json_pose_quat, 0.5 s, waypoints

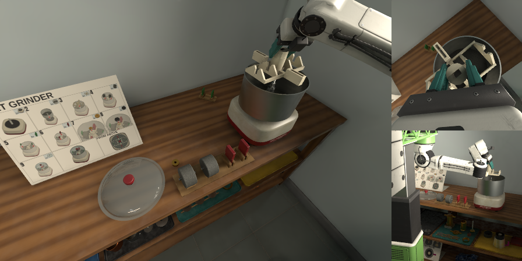R 762 -426 1155, 44 -36 -82, -64 -77 -1, 42. Base. Camera 503 146 1402, 51 -41 -75, -63 -78 0
{"arm": {"position": [0.762, -0.426, 1.155], "rotation": [0.096, 0.898, -0.324, 0.282], "gripper": 0.042}, "base": [0.000, 0.000, 0.000]}

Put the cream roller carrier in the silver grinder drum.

{"arm": {"position": [0.757, -0.451, 1.095], "rotation": [0.108, 0.890, -0.341, 0.282], "gripper": 0.033}}
